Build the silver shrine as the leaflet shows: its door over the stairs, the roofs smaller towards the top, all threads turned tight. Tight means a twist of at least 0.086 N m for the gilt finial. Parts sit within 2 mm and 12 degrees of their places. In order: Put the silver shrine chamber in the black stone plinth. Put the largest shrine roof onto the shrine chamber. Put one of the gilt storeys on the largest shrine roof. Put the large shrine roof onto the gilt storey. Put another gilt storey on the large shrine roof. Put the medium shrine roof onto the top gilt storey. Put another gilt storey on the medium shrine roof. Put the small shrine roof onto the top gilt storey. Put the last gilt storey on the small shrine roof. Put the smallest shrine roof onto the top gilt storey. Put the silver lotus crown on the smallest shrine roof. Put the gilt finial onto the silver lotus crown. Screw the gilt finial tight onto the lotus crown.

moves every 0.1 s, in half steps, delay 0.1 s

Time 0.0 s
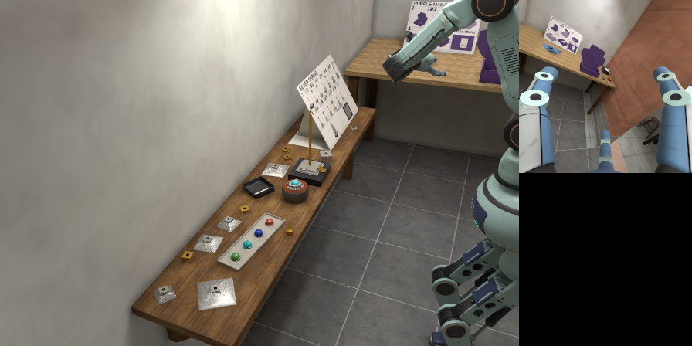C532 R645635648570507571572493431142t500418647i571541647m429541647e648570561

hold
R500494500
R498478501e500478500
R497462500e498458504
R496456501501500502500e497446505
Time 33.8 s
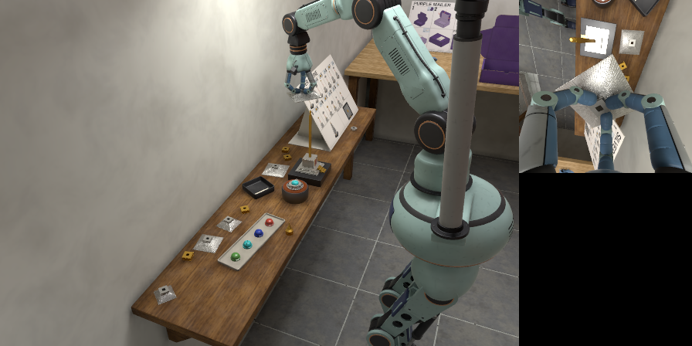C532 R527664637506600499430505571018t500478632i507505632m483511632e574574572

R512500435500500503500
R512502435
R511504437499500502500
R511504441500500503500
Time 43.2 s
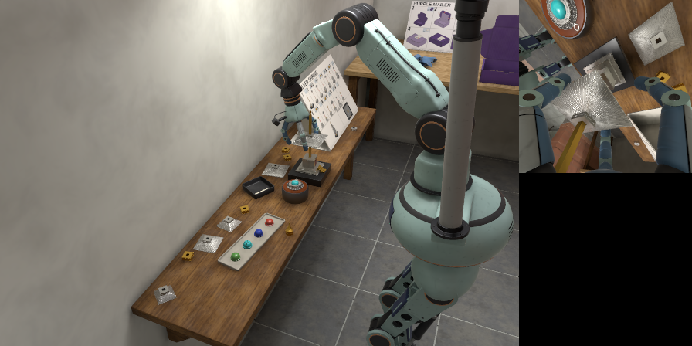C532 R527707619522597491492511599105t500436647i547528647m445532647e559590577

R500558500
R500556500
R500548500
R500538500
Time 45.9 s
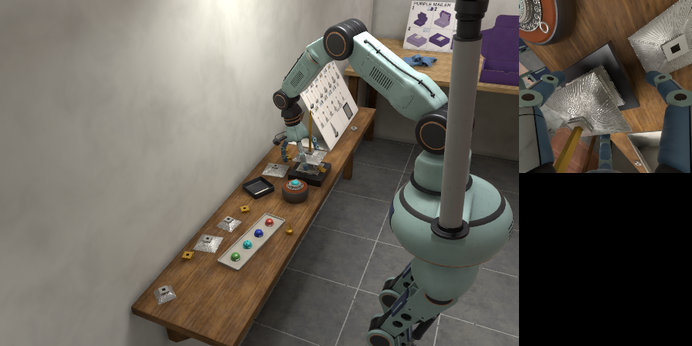C532 R526722619522597491492511599126t500429646i561535647m438535646e555599581

hold
hold
R496474502t500512500i490494500m511494500
R489446509500498500500
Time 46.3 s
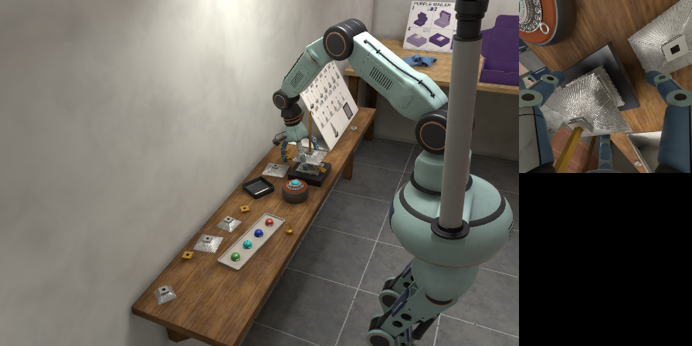C532 R525718620522597491491511599115t500435647i557532647m443533646e556598580

R481428526499490504500t500510500i490494500m511494500
R473424547499478509500t500493500i490494500m498501500
R472430566497462515500t500490500i490494500
R471438581499448519500i490494500
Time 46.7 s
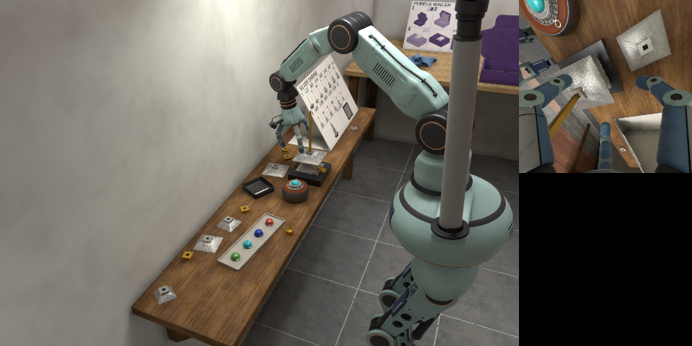C532 R520705629516598493474511596106t500433647i546526647m446531646e559593580

R472454591500442520500i490494500
R473478596500442517500i489494500
R483520592501442513500i489494500
R493556581503440512500i489494500
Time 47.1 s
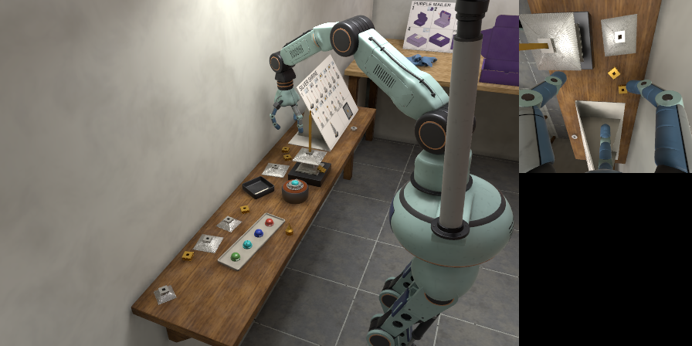C532 R515702651505600497430505571099t500430647i532518647m444532646e561602588

R500580569505440511500t500510500i498499499m505497501
R502590556504442508500t500514501i497499499m509495501
R501584536502452504500t500516500i496498500m509495500
R502572518502462501500t500515500i496498501m510495500
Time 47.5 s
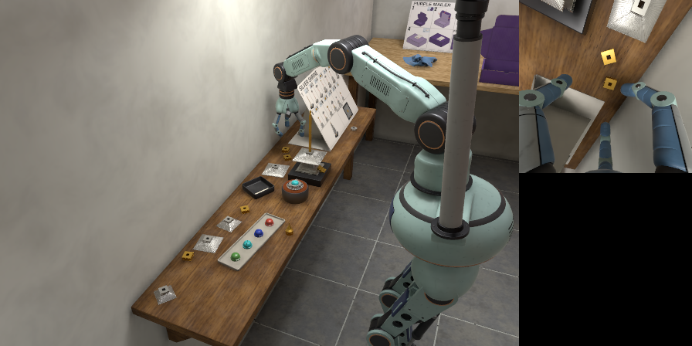C532 R515718661501600499409501542082t500443647i528516646m451528647e560619597

R501542506502478501500t500511500m510495500
R500514500t500511500i499499500m510494500
Rt500512500m510494500
Rt500512500m510494500
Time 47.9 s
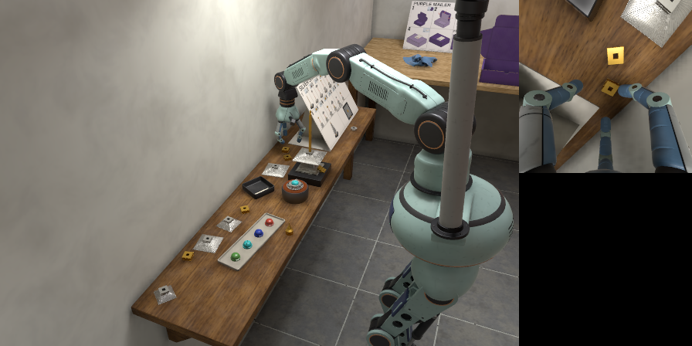C532 R515723662500600500405500533058t500461647i526515647m464521647e560623598

Rt500512500m511494500
Rt500506500m509494500
Rt500504500m505497500
Rt500503499i497499499m502498499
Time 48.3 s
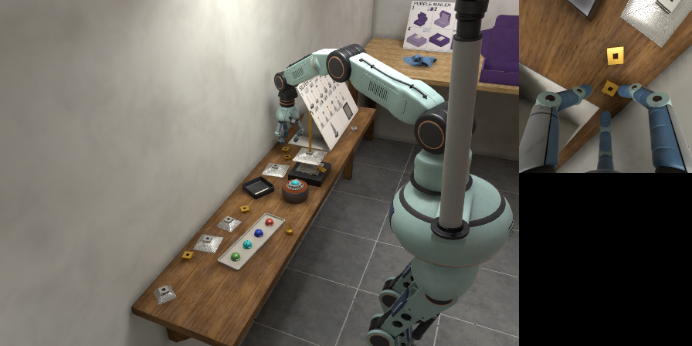C532 R515723662500600500405500533044t500470647i525514646m473515647e560623598

Rt500501500i500501500m501499500
R503500500500498500500i500501500
R504502501500496500500i501500500m501500500
R504502501i501500500
R503500500500498500500
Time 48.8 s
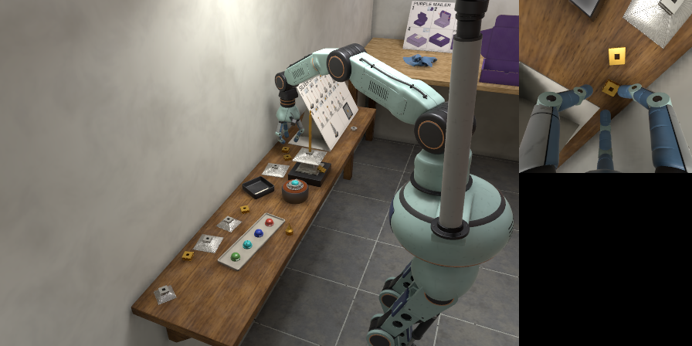C532 R515723662500600500405500531044t500470647i525515646m474515647e560622598

hold
R500500500
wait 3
R499500502
hold
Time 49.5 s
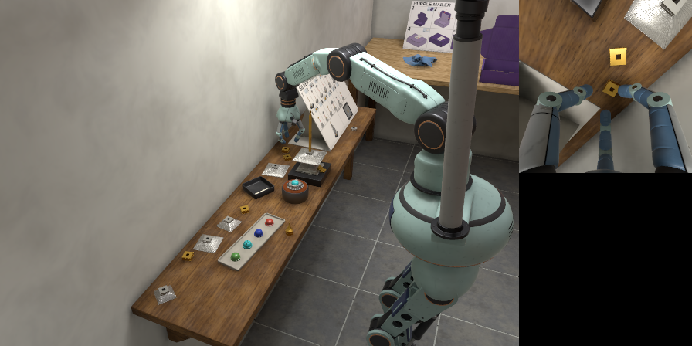C532 R515723662500600500405500530044t500470647i526515646m474515647e560622598

hold
hold
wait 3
R500500500500496500500
hold
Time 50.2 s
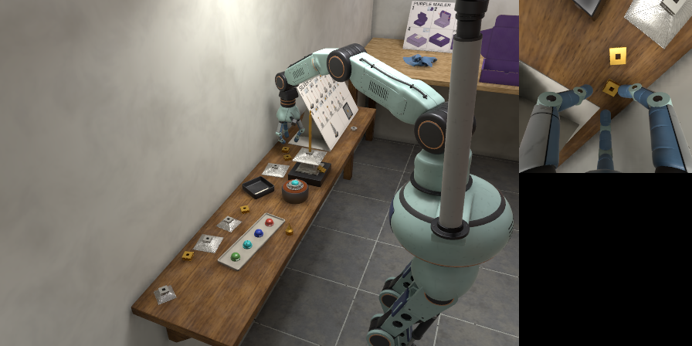C532 R515723662500600500404500529044t500470647i526515646m474515647e560622598

R500500500500498500500
hold
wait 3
R500500500500502500500
hold
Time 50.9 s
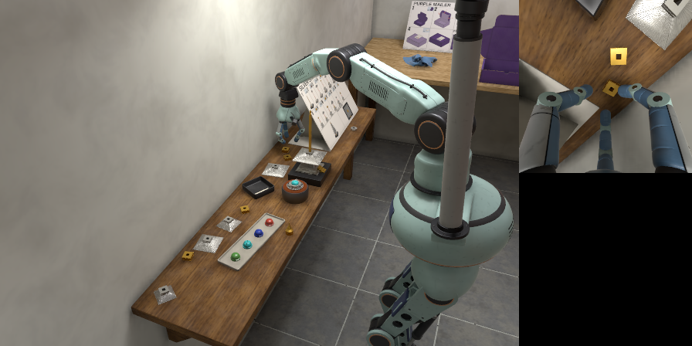C532 R515723662500600500404500529044t500470647i526515646m474515647e560622598

R500500500500502500500
hold
hold
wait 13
R500524500503500500500
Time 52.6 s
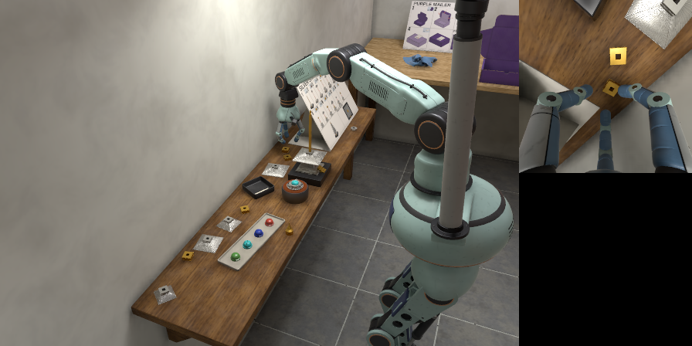C532 R515723662500600500405500530044t500470647i526515646m474515647e560622598

R500546500506500499500
R501546498504500498500
R498534499
R498528499
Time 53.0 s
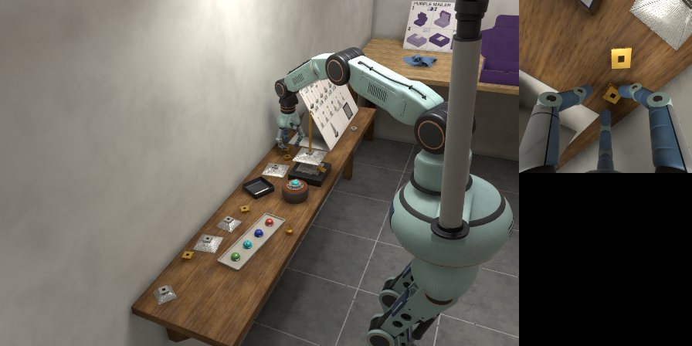C532 R516731662501600502405500530044t500470647i526515646m474515647e559627598

R500524500
R500514500
hold
hold
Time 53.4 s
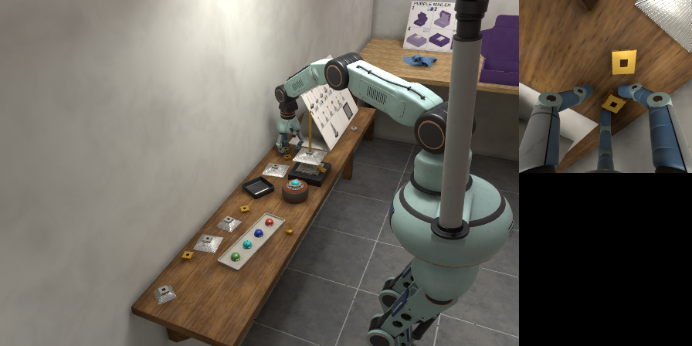C532 R515735662501600503405500530044t500470647i526515646m474515647e559630599

R500500500t500506500i495497500m504498500
Ri492495500
Rt500506499i496498500m504497500
Rt500506500i496498500m504497500
Ri497498500m504497500
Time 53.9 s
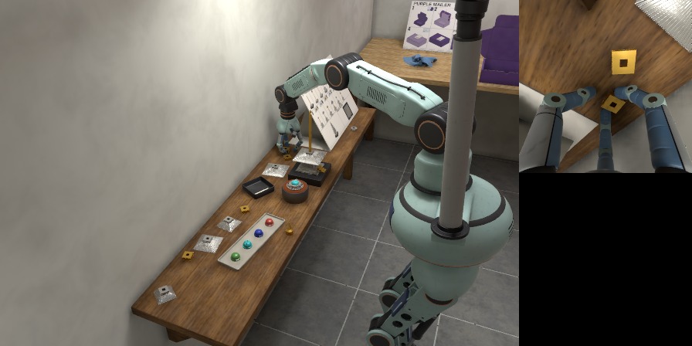C532 R515735662501600503405500530031t500477647i520512647m478512647e559630599

Rt500501500i499499500m501500500
Rt500502498i495497497m505498497
Rt500501500i497499500m504499500
R500498500m505499500
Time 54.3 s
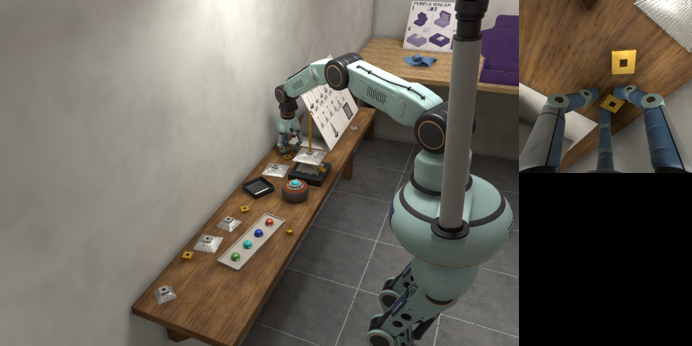C532 R515735662501600503405500530027t500480646i519510646m480511646e559630599

R500484500t500500501i497500500m505499500
R500468500i496500499
R500458500i495500499m505499499
R501458498m506499499
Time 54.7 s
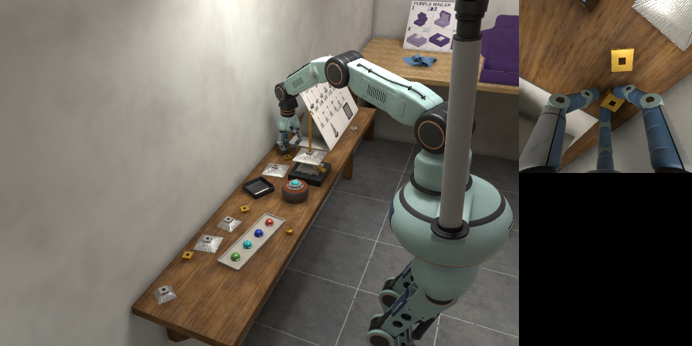C532 R515731662501600503405500530027t500480647i520510648m480511648e559625598

R500470500i494500498m506498498
Rm506498498
Ri493499498m507499498
Ri493499498m507499498
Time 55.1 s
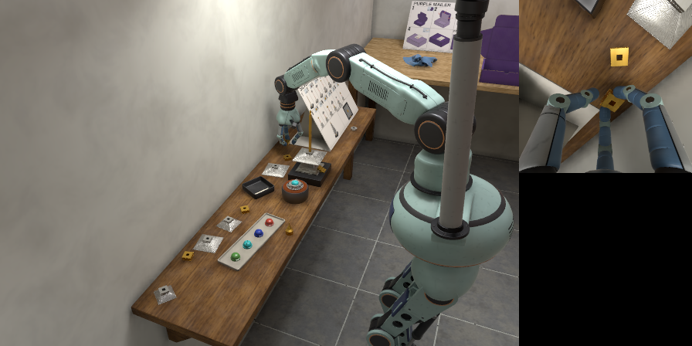C532 R515726662501600503405500530027t500480647i520510648m481510648e560623597

Ri492499497m507499497
R500496500500498500500m508499497
R499470494500488500500
R496442485500476500500i491499497m508499497
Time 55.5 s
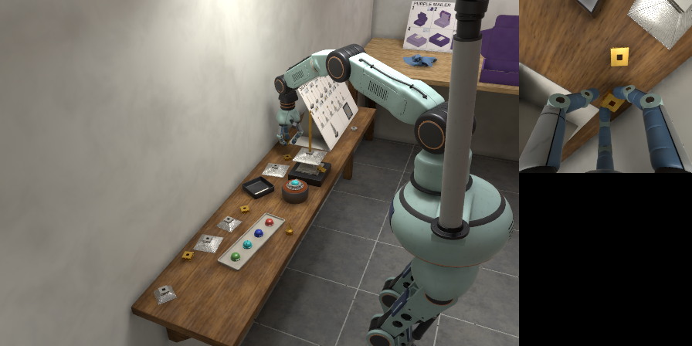C532 R515722661501600503403500524026t500480647i519510647m481510647e560620597

R489426465498462499500
R484424447497450500500m509499496
R483424438497446500500i490499496
R486422438496444499500m510499496
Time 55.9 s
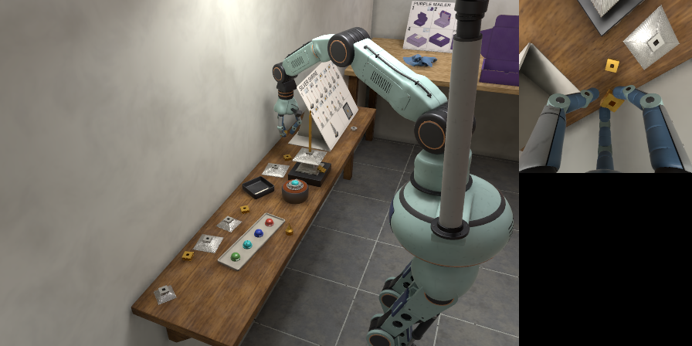C532 R512705650500600502401500486026t500480647i519510647m481510647e560604589

R491422437496444499500i489499496
R501422437497444500500
R512420439497444500500m511499496
R521418441497444500500
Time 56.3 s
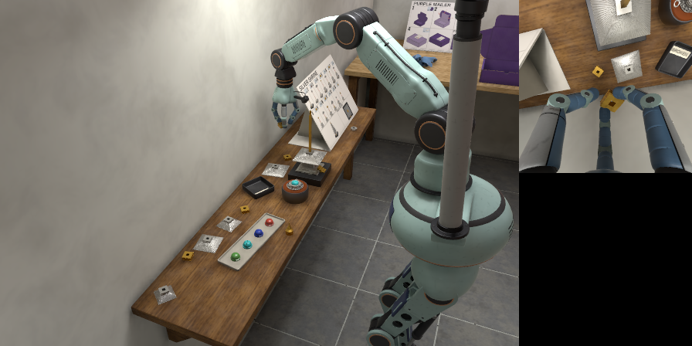C532 R512689638499600500413499451026t500480647i519510647m481510647e564587579

R528420444497444500500i488500496
R533422447497444500500m512499496
R539424449496444502500
R540428452496448502500i488499496
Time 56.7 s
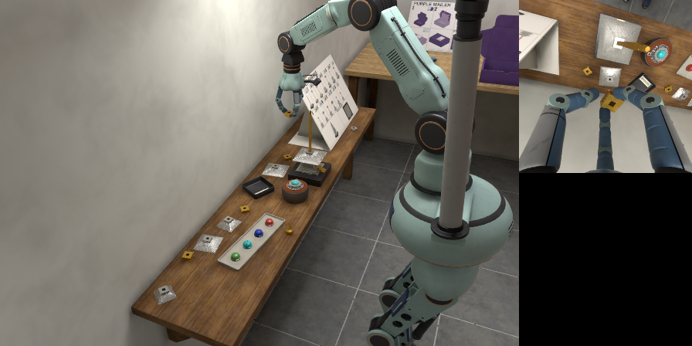C532 R520670624497600498445497416026t500480647i519511647m481510647e573572568

R535438461497456500500m513499496
R527456473498466499500i487499496
R515476486498482499500i487498495
R504492495m514499495
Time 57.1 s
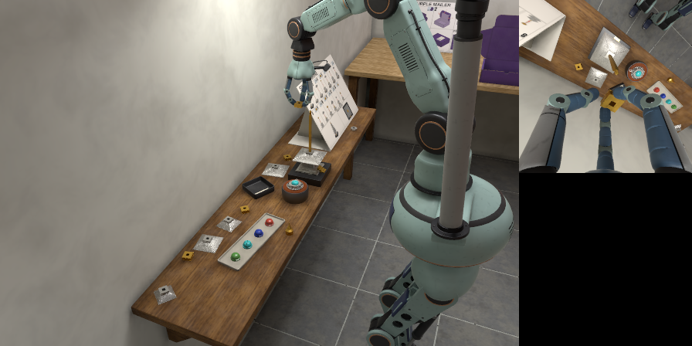C532 R525662619498600497463496407026t500480647i519511647m481510647e579565561

R500500500i486498495
R500500500500500500500
R500500500
Rm515498495
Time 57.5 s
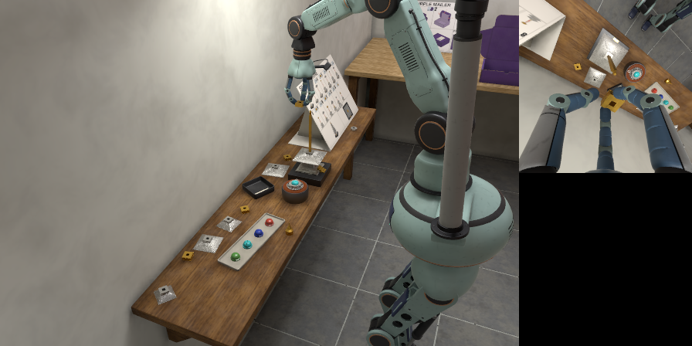C532 R525662619498600497463496407026t500480647i519511647m481511647e579565560

Ri485497494m515498494
hold
Ri484497494
Rm515498494
R504500501m516498494
R524504500
R546508498i483497493m516497493
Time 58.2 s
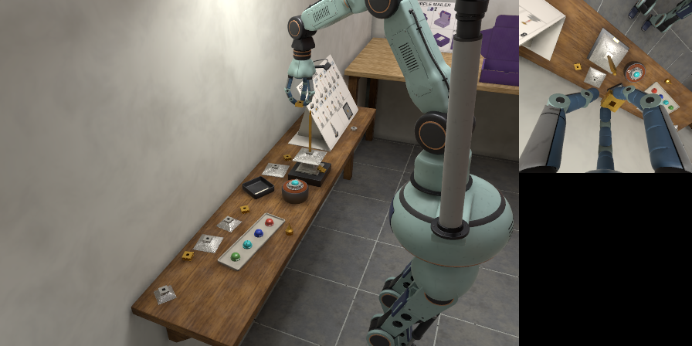C532 R527663619498600497463496407026t500480647i519511647m481511647e580565560

R544510497501500498500
R528514498m517497493
R513516499
R504516501i482496493
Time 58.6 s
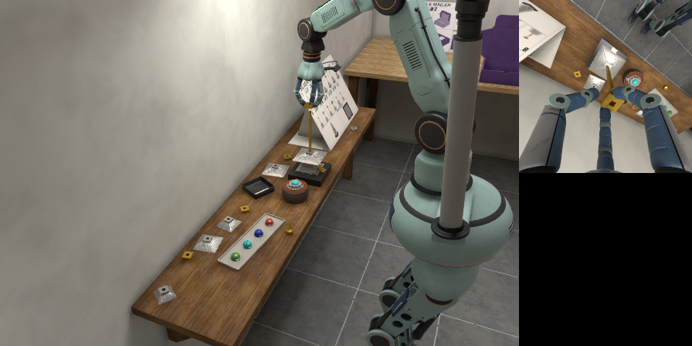C532 R534665619498600497463497407026t500480647i519511647m481510647e583563559

R500516500i482496492
R500514500
R500510500
Ri481497492m518497493
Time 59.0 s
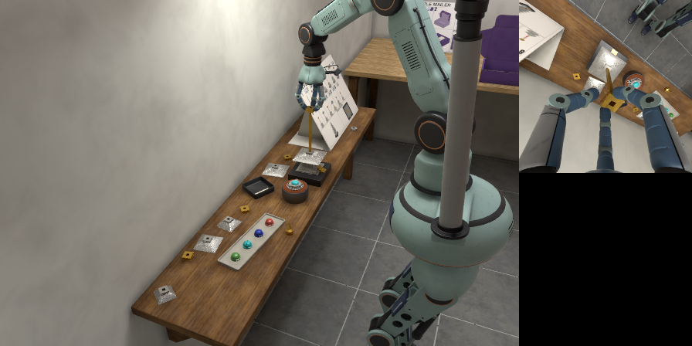C532 R534668619498600497463497407025t500480647i519510647m481510647e582564560

hold
hold
R500510500m519497492
R500520500
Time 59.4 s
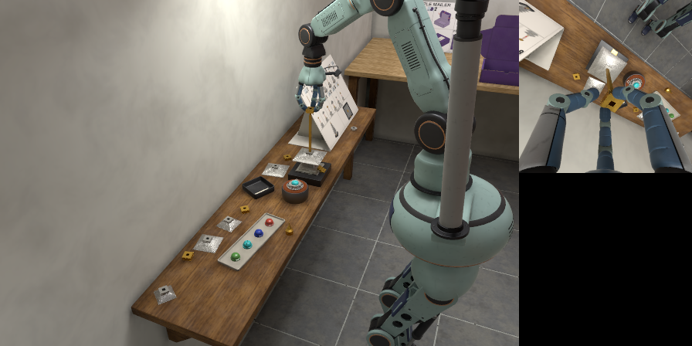C532 R534670619498600497463497407025t500480647i519510647m481510647e582564560

R500526500i480497492
R499530502499500502500
R499538502489500505500
R500546503479500509500i480497491m520497492
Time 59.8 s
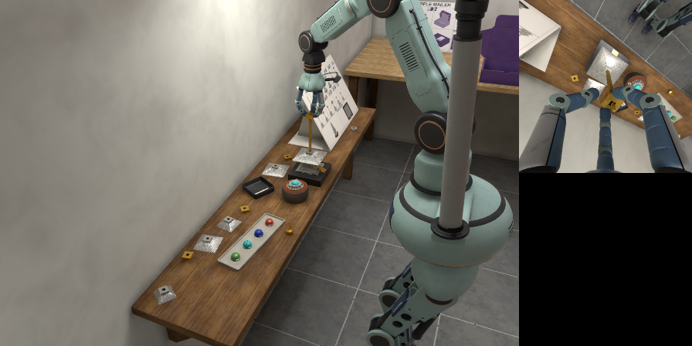C532 R534678619496600491464491407025t500480647i519510647m481510647e580567564

R501550506472500512500
R501552506466500513500i479497491m520497491
R501552506465500514500
R501556506468500514500i479498491
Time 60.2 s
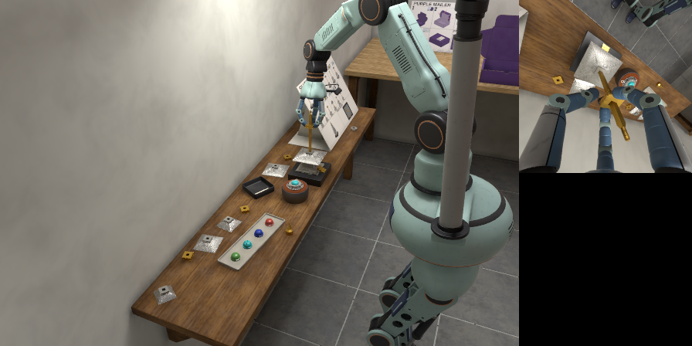C532 R534687619488595470465468412025t500480647i519510647m482510646e577576577

R500564503477500511500
R500568503488500506500m520498492
R500568500i478497490
R498566499
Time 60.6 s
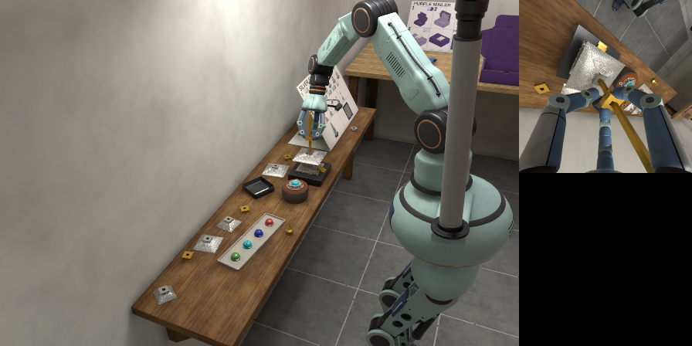C532 R534704619484590459467456416025t500480647i519511647m482510647e575587587

R499554502500500500500i477496490
R499538502m521498492
R500520500
Ri477496489m521498491
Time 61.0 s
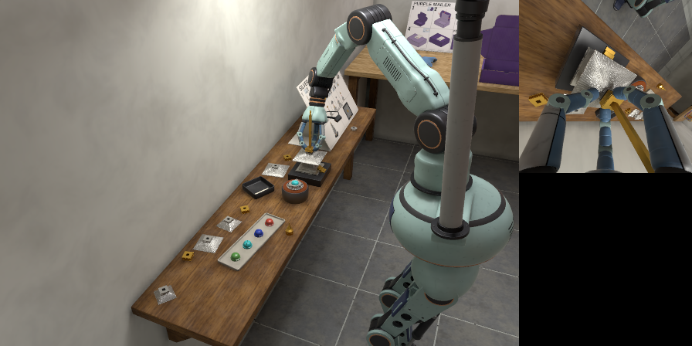C532 R534710619483590459467456417026t500480647i519511647m482510647e573592590

hold
Ri476496489
Rt500494500i481499490m516501492
Rt500490500i485501491m512504493
Ri487502492m511505494
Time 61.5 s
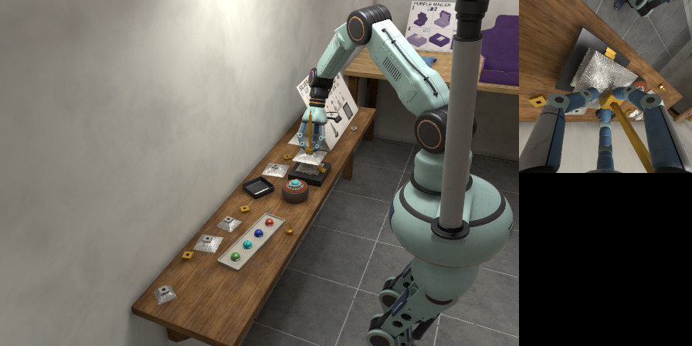C532 R535710619483590459467456416030t500476646i519512645m481511645e573592590

Rt500491501i488502493m510505495
Rt500492501i489502494m508504496
Rt500493501i490502495m507503497
R498502499t500494501i491502496m506503498
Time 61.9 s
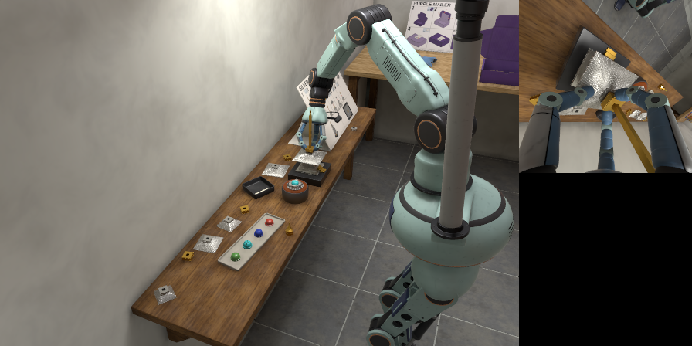C532 R535710619484590459467456416035t500470646i519514643m481514644e573592590

Ri492502498m505503499
Ri493502498m504503499
Ri495502500m503503500
Rt500497502i496501500m502502501
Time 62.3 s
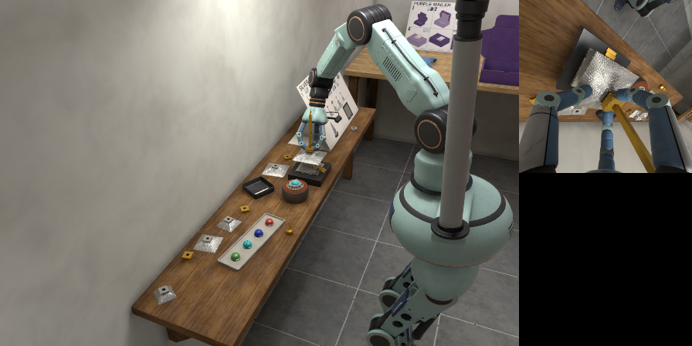C532 R535710619484590460467456416038t500469646i520515644m480516644e573592590

Ri497501501m501502501
Ri498501501m501502501
Ri499501500m500501500
Rt500498501m499501500
Ri501500500
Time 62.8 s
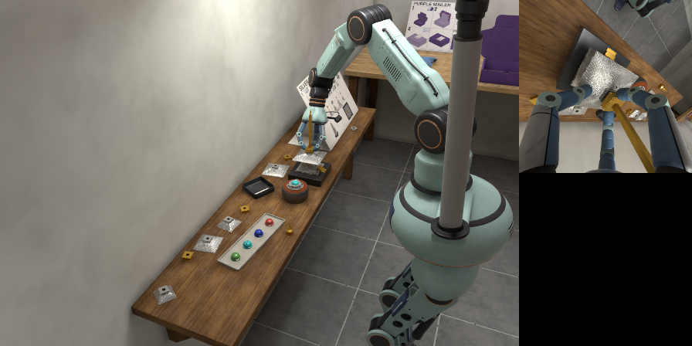C532 R535710619484590460467456416040t500469647i520516645m479517646e573592590

Rm498500501
Ri502500501m496498501
Rt500499501i503500501m496497501
Rt500499500i503499501
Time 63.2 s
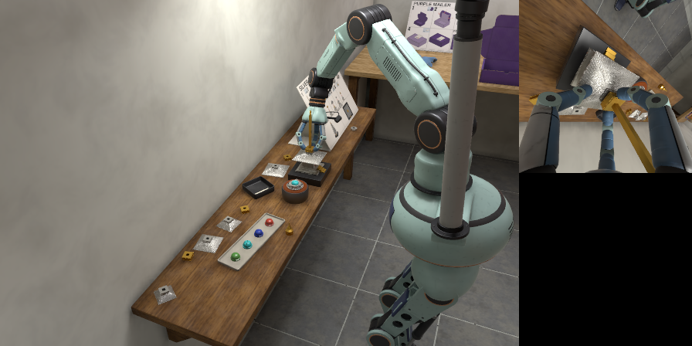C532 R534710619484590460467456416042t500469647i522515646m476516647e573592590

Ri503499500
R499496502t500499500i502500500
R501490506
R502490504t500501500
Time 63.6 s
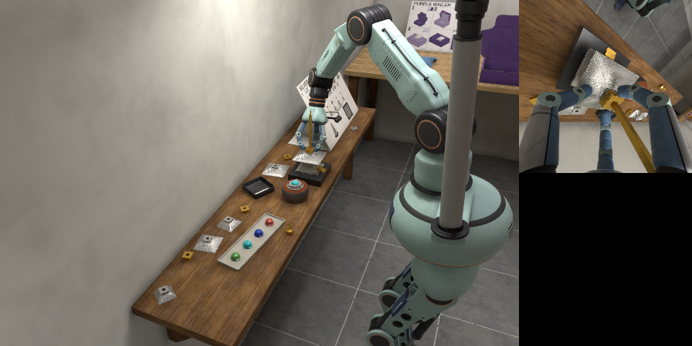C532 R534709620484590459467456416044t500469647i525515646m475515647e573591590

hold
hold
hold
Rt500499500i502501501m498501500
Rt500489503i511506503m489506503
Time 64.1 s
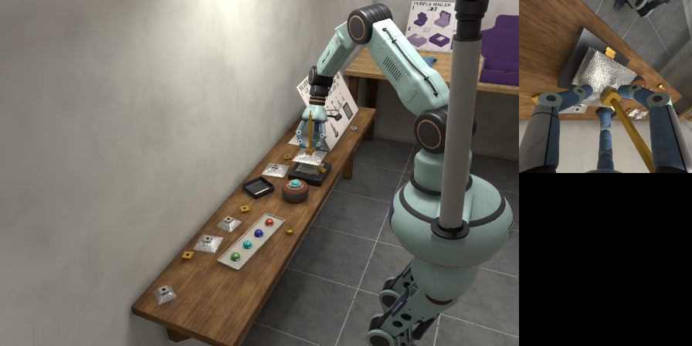C532 R535709620484590459467456416044t500470647i526515646m474515647e574591590

Rt500472504i526515504m474515504
Rt500458501i536521501m462522501
Rt500463498i535520497m466520497
Rt500478496m478513495
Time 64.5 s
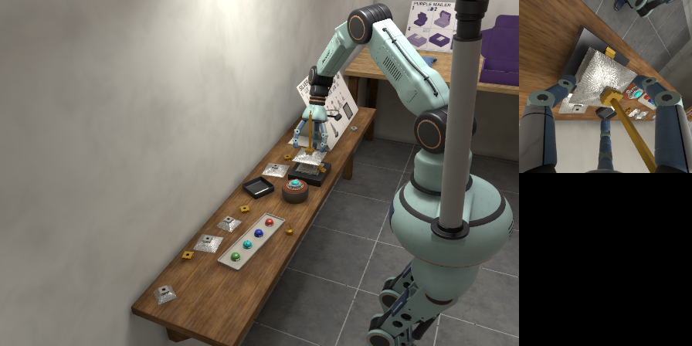C532 R535709620484590459467456416125t500429650i560535650m439535650e574591590

Rt500487497
Rt500493498
hold
Rt500500499
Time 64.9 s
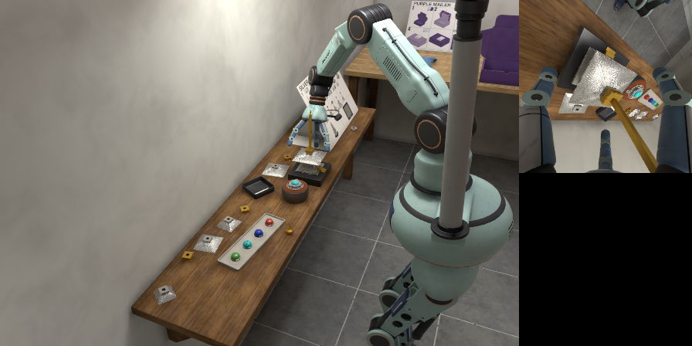C532 R535709620484590459467456416142t500417647i570541647m430541647e574591590

R500488500t500511500i492495500m508495500
R502458501t500513500i490494500m511494500
R502426501t500512500i491495500m510494500
R501406498t500508499i491495499m509495499
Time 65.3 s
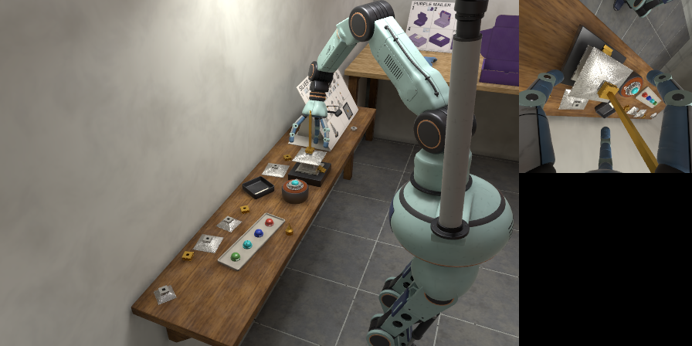C532 R535700620483590459467456416125t500429647i561535647m440535647e576586587

R500396500t500506500i491495500m510494500
R497394500t500505500i491495500m510494500
R492396501500500500500t500506500i490494500m511494500
R483396503504500498500t500507500i491494500m510494500
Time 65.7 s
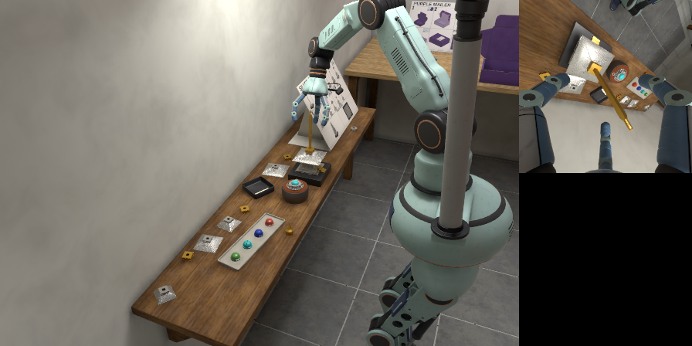C532 R534677620483590460467457416102t500437647i550529647m451528647e580576579

R466404505509498494500t500508500i491494500m510494500
R441418509520496492500t500509500i490494498m510494496
R421442517530496489500t500509500i490494495m510494492
R406472518533496489500t500509500i489494491m512493487
